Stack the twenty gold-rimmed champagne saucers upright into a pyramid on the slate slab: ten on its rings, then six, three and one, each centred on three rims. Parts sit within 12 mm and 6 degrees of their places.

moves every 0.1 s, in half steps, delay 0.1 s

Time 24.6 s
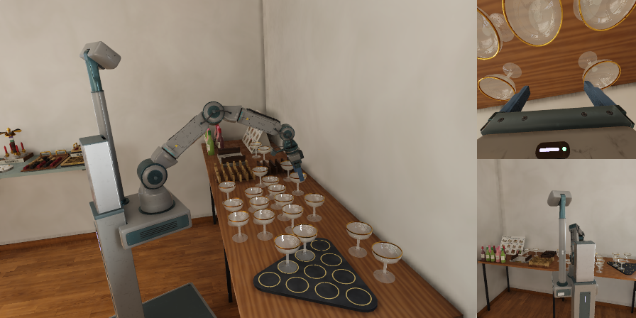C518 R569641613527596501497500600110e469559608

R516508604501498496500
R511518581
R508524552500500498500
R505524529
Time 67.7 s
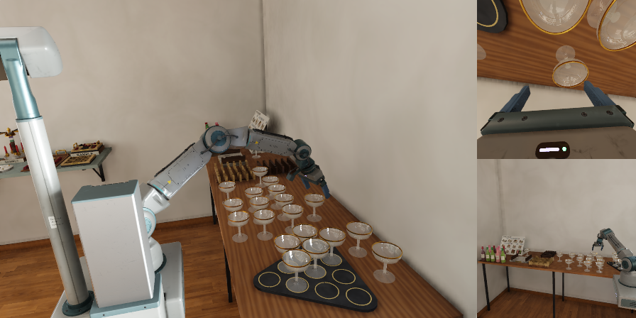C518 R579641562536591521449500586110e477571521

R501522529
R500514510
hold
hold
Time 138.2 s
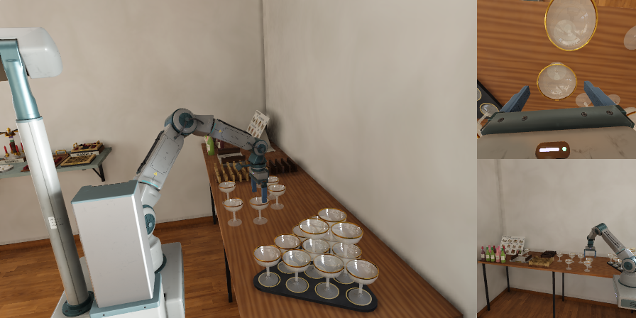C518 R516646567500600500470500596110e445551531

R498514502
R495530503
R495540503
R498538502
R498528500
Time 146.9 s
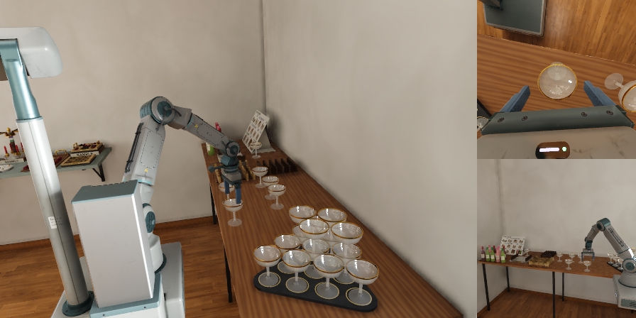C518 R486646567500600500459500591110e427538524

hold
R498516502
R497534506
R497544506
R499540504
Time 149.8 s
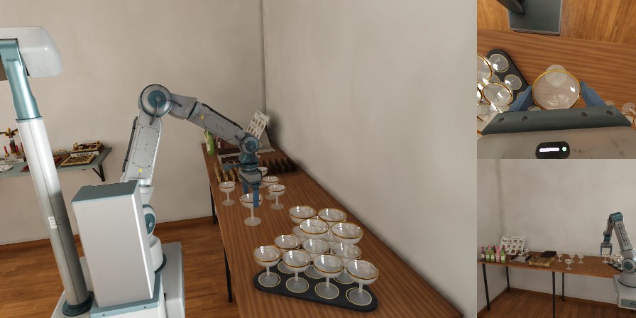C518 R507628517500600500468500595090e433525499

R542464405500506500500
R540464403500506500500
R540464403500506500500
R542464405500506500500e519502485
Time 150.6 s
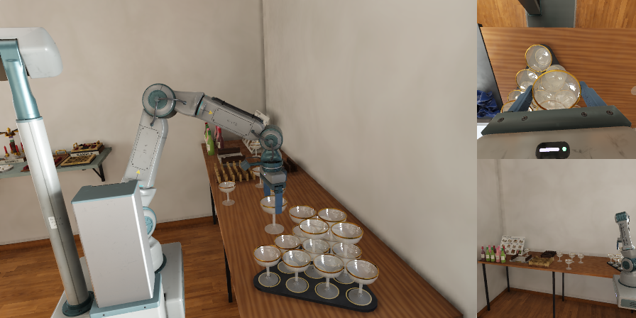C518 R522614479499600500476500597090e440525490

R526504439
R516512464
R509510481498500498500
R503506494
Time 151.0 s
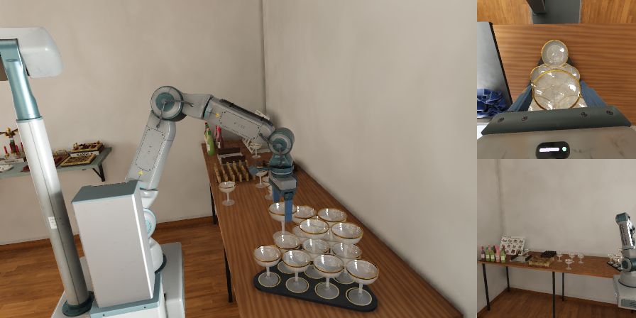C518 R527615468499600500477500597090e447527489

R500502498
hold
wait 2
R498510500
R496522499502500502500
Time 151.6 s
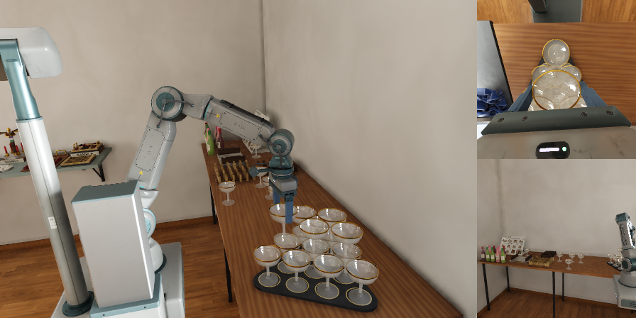C518 R527616467500600500477500597090e448527489

R496532499
R498538500
R498536500
R500530502
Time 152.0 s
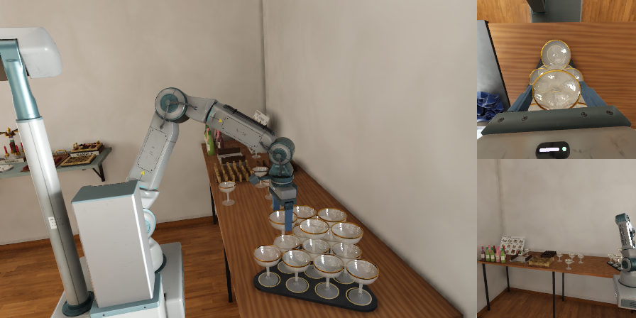C518 R527623467499600501477499597090e450528490

R500518500
R500510500
R500504500
hold
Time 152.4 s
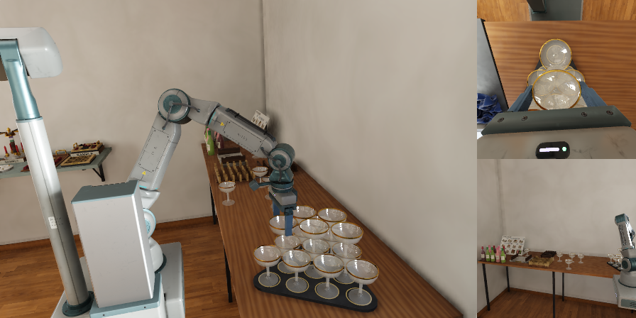C518 R527626468499600501477499597090e452530490

hold
R500502500500500500510
hold
hold
hold
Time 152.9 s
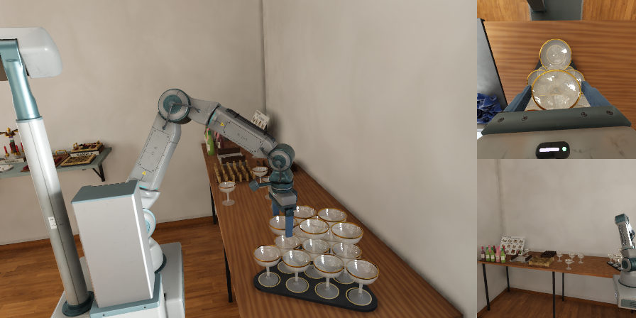C518 R527627468499600501477499597100e452530491

R500494500
R500484500
R497466504
R496446510
R491444529498496500500
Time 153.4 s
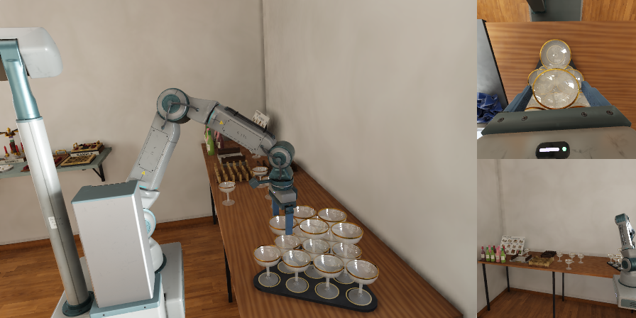C518 R527622468499600501477499597100e449528489

R481460558498494500500
R472478585500492500510
R466492600500488500500
R465504606500486500500
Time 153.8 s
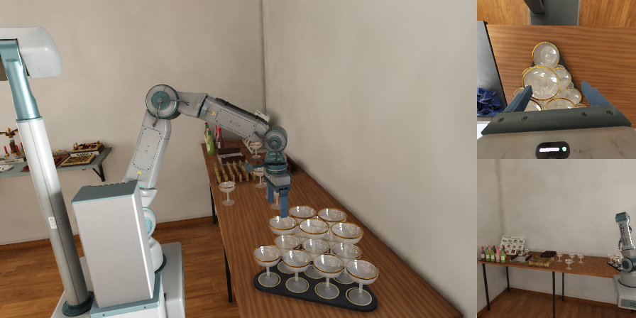C518 R522614481499600500472500596110e440525490

R464512610500486500500
R464516610500484500500
R464520608500484500500
R464522608502484500500e484506536
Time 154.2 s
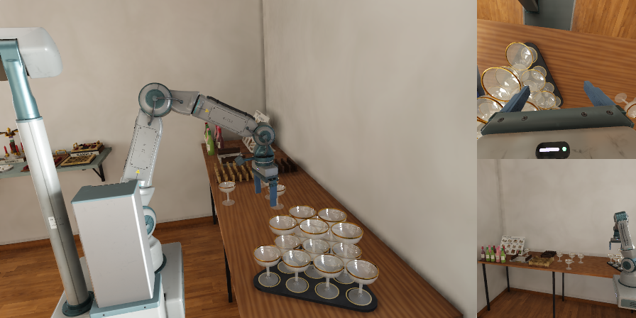C518 R515617504500600499462500592110e435524494

R464522608502482500500
R464522610500482500500
R464522608500482500500
R465524606502480500500
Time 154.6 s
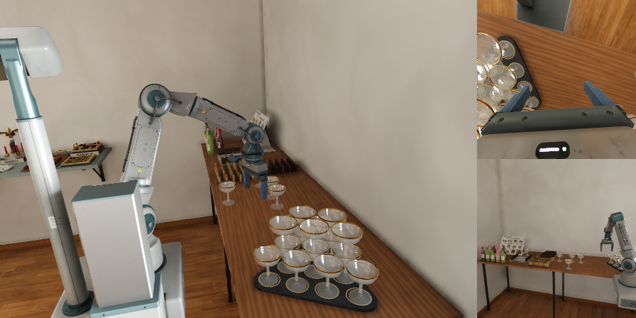C518 R508622526500600499451500587110e432526503

R465522606502480500500
R464522608500482500500
R464522610500482500500
R464524608502480500500
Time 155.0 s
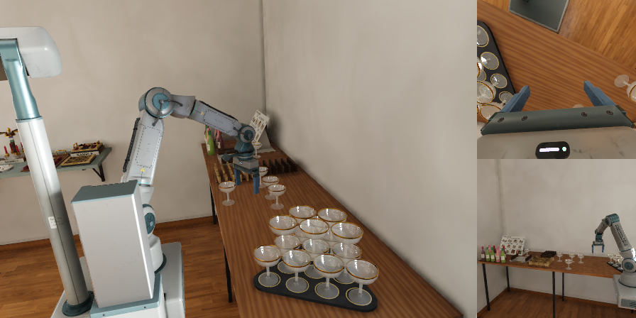C518 R501626546500600500440500580110e431530510

R465522606502480500500
R465522606502482500500
R464524608500482500500
R464524608500484500500
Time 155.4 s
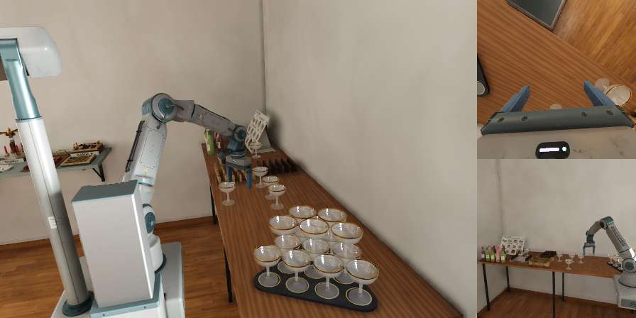C518 R494630569500600500430500571110e430536520

R465522606502484500500
R465522606502484500500
R465522606502484500500
R464524608500486500500
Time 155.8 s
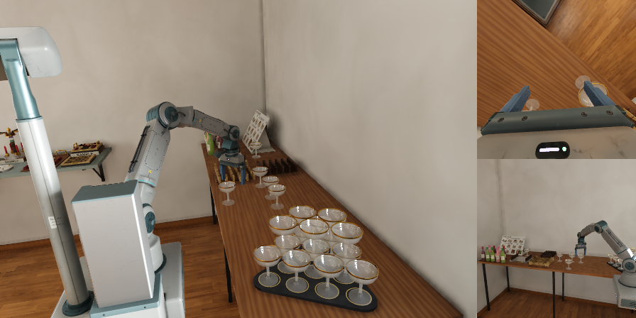C518 R487635591500600500422500562110e430545532

R465524606500488500500
R471528593502490500500
R476534571502492500500
R484534546
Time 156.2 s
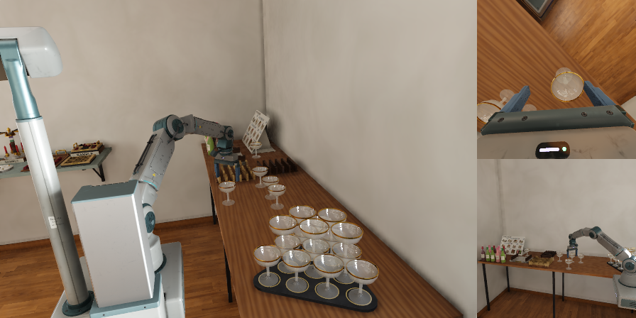C518 R479641615500600500416500554110e432563545

R492526525502498500500
R498514510
hold
R500502500
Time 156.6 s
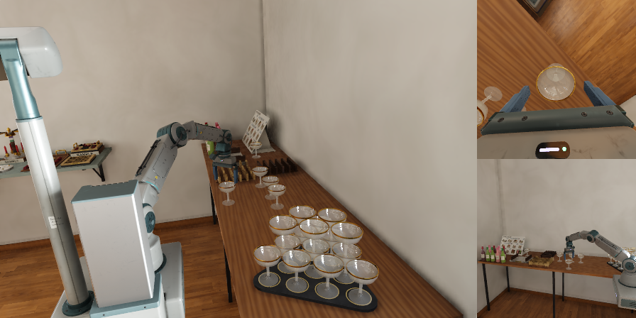C518 R477646620499600500415499553110e432566547

hold
hold
R502514500e495510507
R504528503
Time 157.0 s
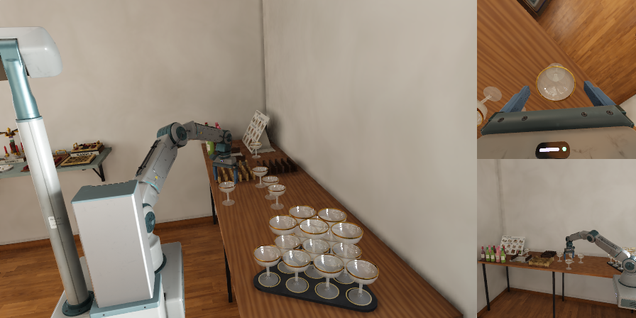C518 R477646620499600501415499553110e432567548

R501538504
R502536502
R500526500
R500516500500500500474
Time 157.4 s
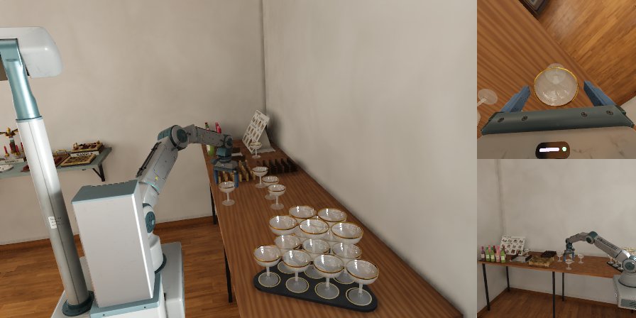C518 R478654620499600500415499553110e432571549

hold
R500500500
hold
hold
hold
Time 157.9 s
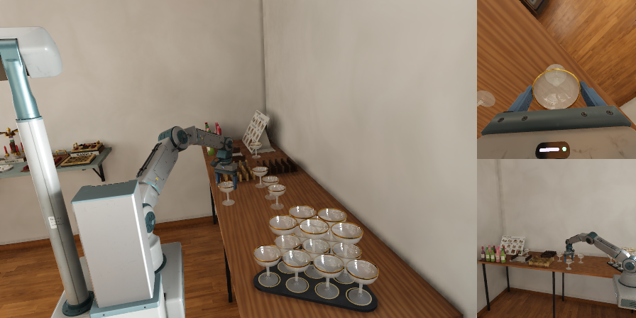C518 R478655620499600500415499553090e432571549

R500498500500500500490
hold
hold
R503490496
R505478493
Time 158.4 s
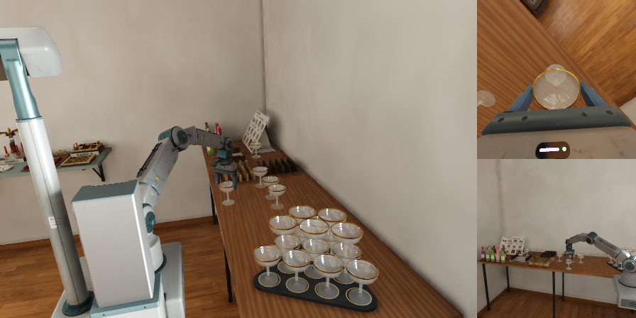C518 R478655620499600500415499553090e432571550

R513460480
R524450465
R541450444
R555460424
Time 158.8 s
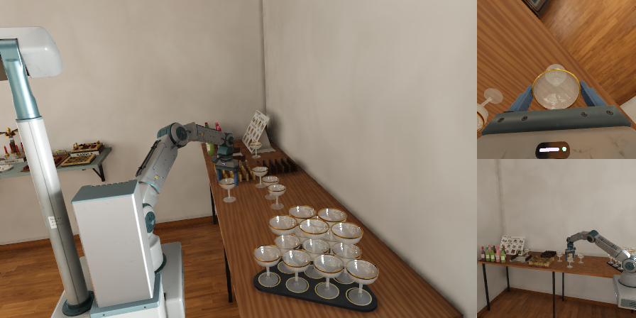C518 R481647615499600500415499553090e433563545

R561468413
R561470411
R563472411
R563474411
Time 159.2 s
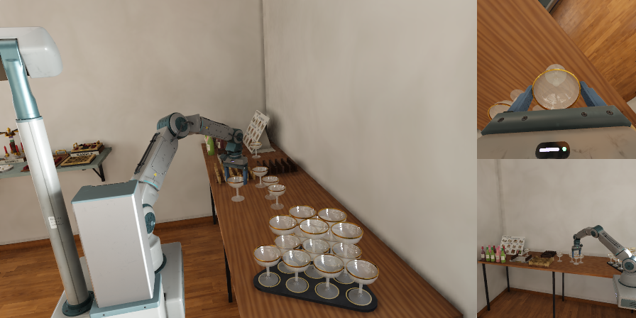C518 R494640597499600501415499553090e438552535

R563474411
R563472413
R563472411
R563474411
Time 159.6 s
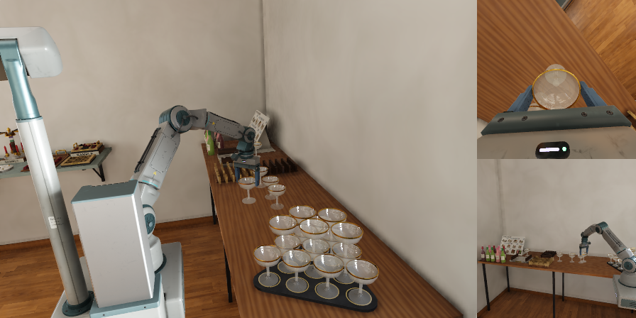C518 R507635578499600501415499553090e443546526

R563474411
R563472413e521486469
R563472413498500498500
R561474411
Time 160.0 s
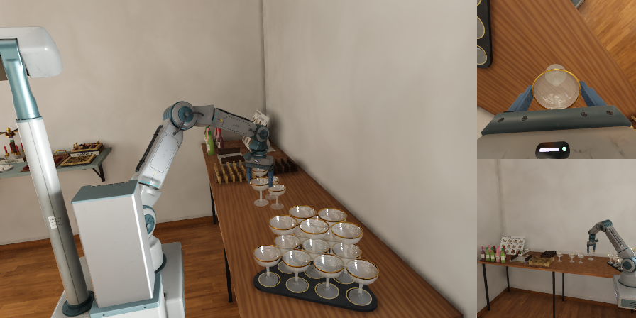C518 R520629560499600500415499553090e448542519

R563474411
R563472411
R563474411
R563474411
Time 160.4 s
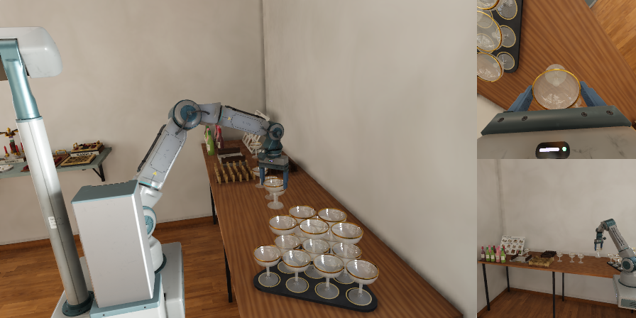C518 R532624543500600500415500553090e453541514

R563474411
R563474413
R561474413
R561474411
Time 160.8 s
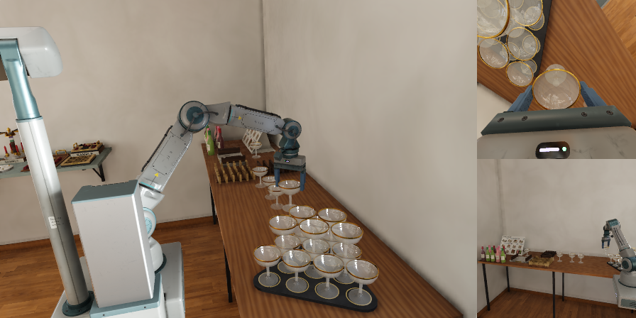C518 R545619525500600500415500553090e461542507

R563474411
R560478415
R550492427
R538508443
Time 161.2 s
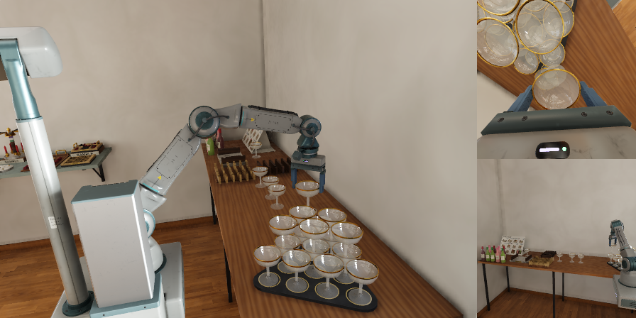C518 R559614504499600500415500553090e473547497

R524512465
R513512484
R505506495
hold
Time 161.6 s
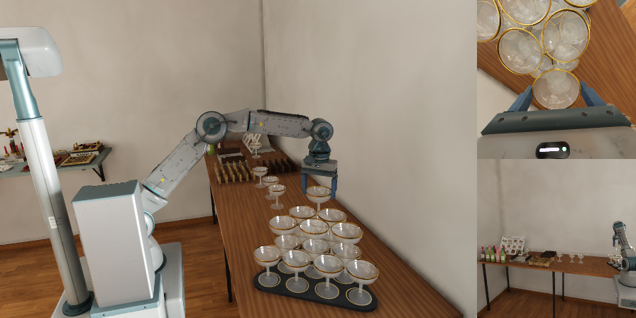C518 R564616498500600500415500553090e476549495

R500498500502500500500
hold
hold
hold
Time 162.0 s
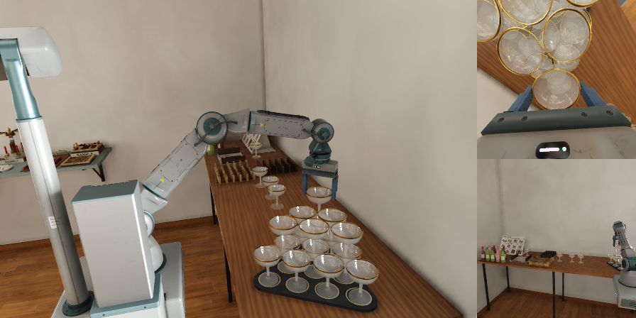C518 R564616498500600500415499553090e477549495

hold
R500508498
R500520498500500502500
R502530498
R502534498
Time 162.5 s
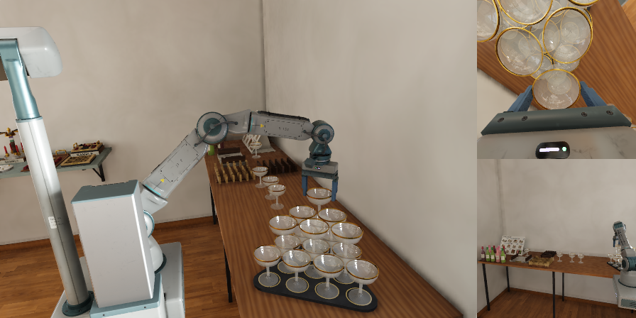C518 R564618498499600500415499553090e477550495

R500530498
R498524500
R500516502
R500510500
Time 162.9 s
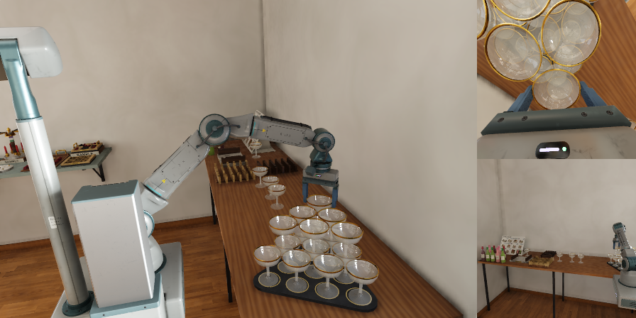C518 R564625497499600500415499553090e478552496

hold
hold
R498500500
hold
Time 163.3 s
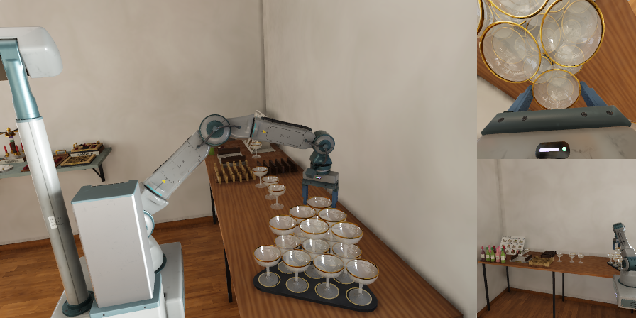C518 R564626497499600500415499553090e478552496

hold
R500500500500500500510
hold
hold
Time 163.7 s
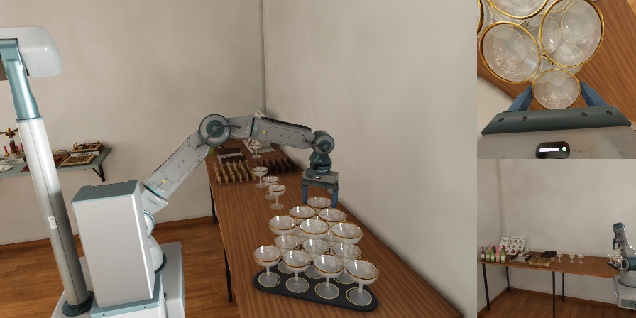C518 R564626497499600500415499553100e478551496

hold
R500498500
R500490500
R500480502
R499458506
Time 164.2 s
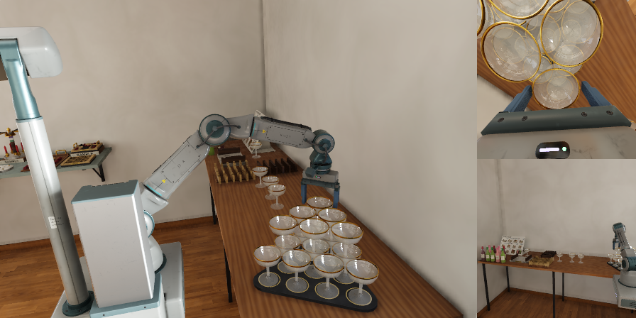C518 R564624497499600500415499553100e478551495

R497444516500500498500
R491448541
R483468568503502496510e477492529
R477490593505504497500e473494540
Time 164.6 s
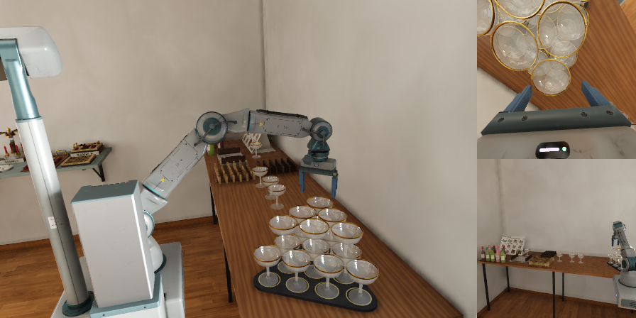C518 R563614505500600501415500553109e475549498

R475506605507506495500
R474518609507506495500
R476526610509506495500
R477530608509506495500
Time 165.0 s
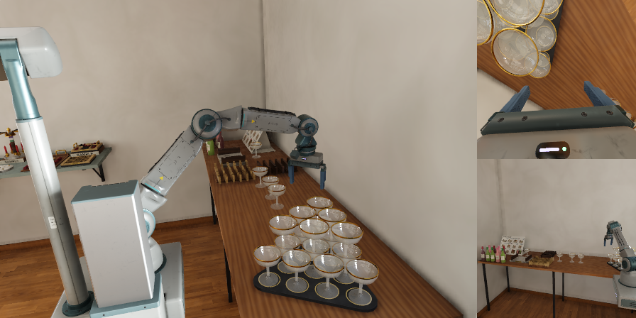C518 R557617528504600506418500557110e470549506

R475532605509506495500
R475534605509506493500
R475536605509508493500
R475534605509508493500
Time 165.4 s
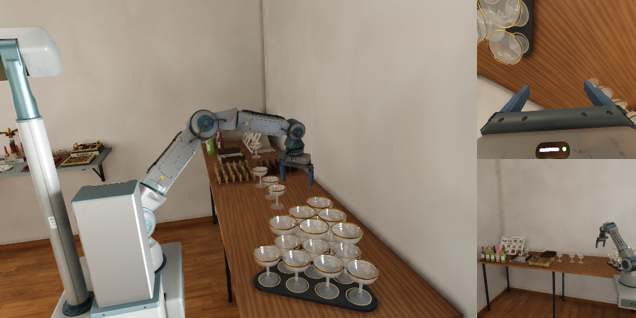C518 R552625550509599512421500561110e466551514

R475532605509506493500
R477532606509506493500
R477534606507506493500
R475534605507506493500
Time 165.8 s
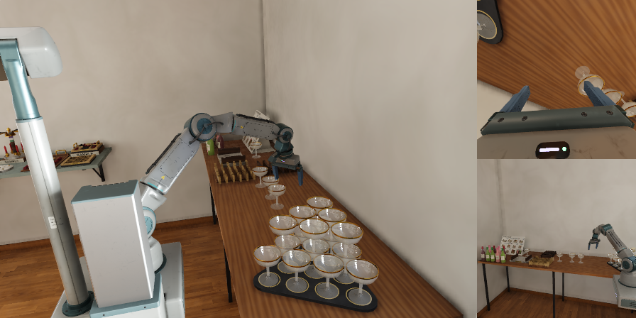C518 R548632572514598517424500565110e462556523

R475534605507506493500e484540550
R477534604507506495500e488550551
R478536600507504495500
R481540578
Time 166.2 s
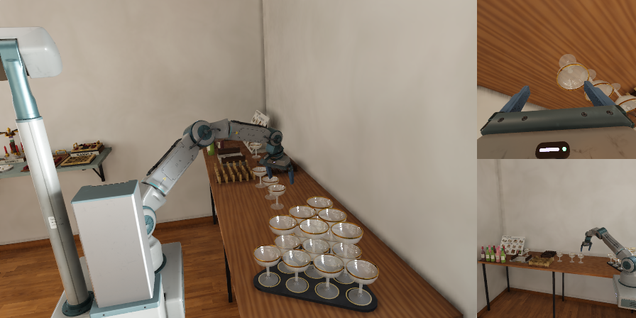C518 R543638591518596520426500567110e460563531

R487540555505502497500
R493532529502502498500
R498520514
R499508504
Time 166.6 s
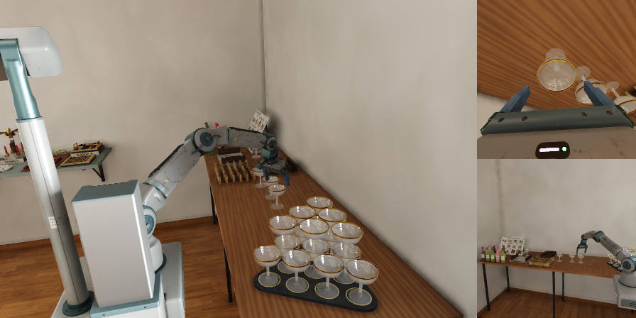C518 R541645602520595522427500568110e460571537

hold
hold
hold
R496516499
R494532499
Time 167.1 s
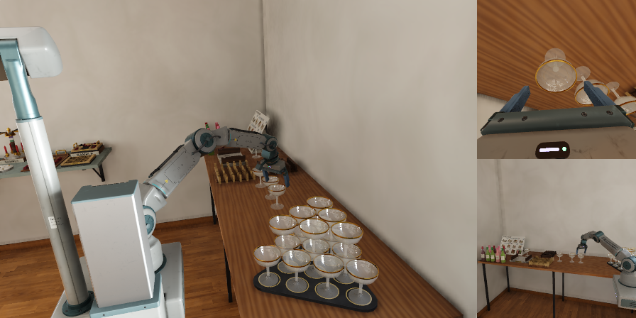C518 R541646602520595522427500568110e460572538

R494540499
R498536500
R498528500
R500516500500500500473
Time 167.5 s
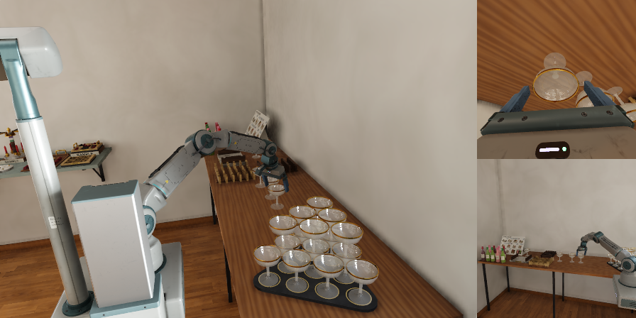C518 R540654602520595522427500568110e460574539

R500504500
R500498500
hold
hold
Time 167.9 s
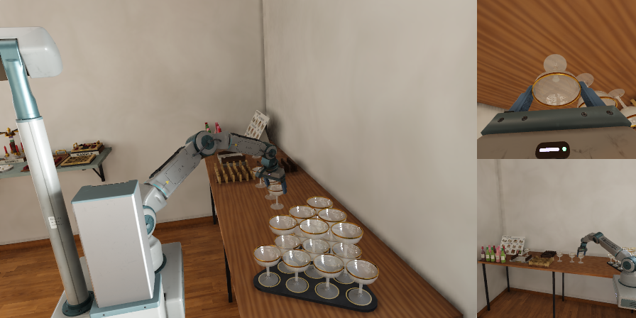C518 R540655602520595522427500568088e460575539

R500498500500500500494
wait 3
R501490496
R501476492
R503454480500502500500
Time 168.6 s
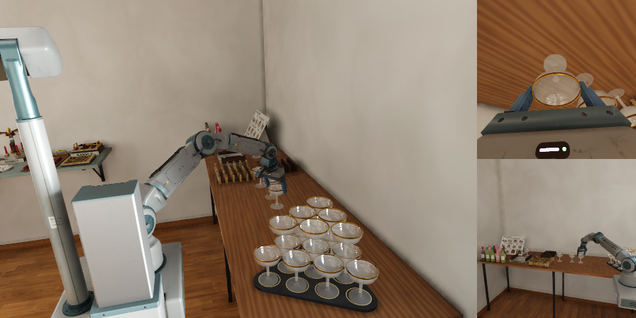C518 R540655602520595522427500568088e460574539

R506436464
R510430439500506500500
R515430419500508500500
R517434408500510500500
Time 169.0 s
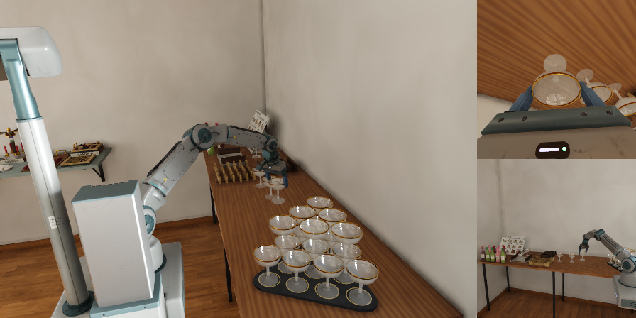C518 R542641592521595521429500571088e458561532

R518436404500512500500
R518438404500512500500e484446459
R518438404498512500500
R518440404498514500500
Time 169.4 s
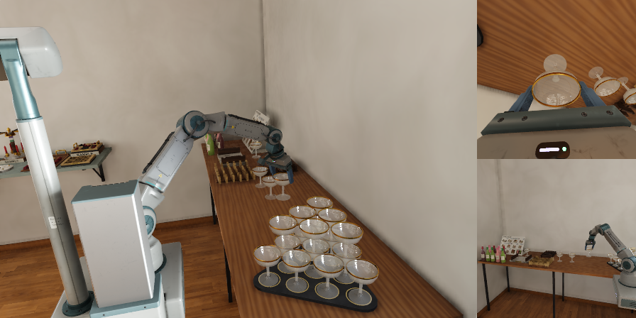C518 R545628572523595520435499576088e455549523

R518440404500514500500
R518438404500514500500
R518438404500514500500
R518438404500516502500
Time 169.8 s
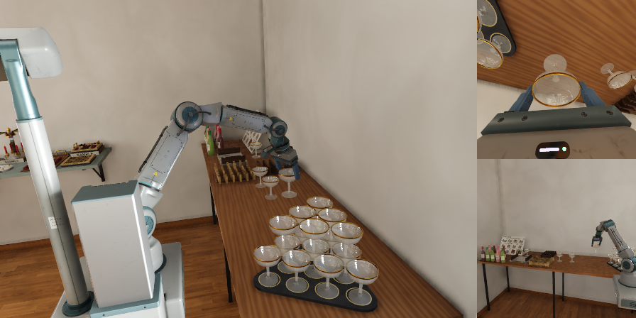C518 R549616552525595518443500582088e453540513

R518440404498516502500
R518438404498516500500
R516438403500514500500
R518442402500516500500
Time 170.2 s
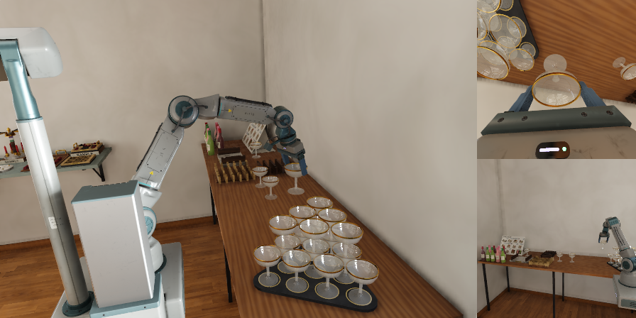C518 R552603532526595514453500588088e452535504

R518446400500516500500
R519456396500516500500
R519466392500516500500
R520474390498516500500
